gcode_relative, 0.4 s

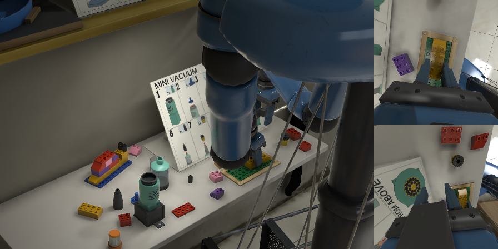R 460 -360 91, 0 0 -100, -100 1 0, 44. L 370 -232 31, -1 -35 -94, -100 0 0, 30. Base. Camera -613 960 1132, 62 -57 -54, -66 -75 3

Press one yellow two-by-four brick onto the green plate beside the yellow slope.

T2 G91 G1 X-0.7 Y0.7 Z-4.0 A0.0 B0.0 C0.0 S17.7
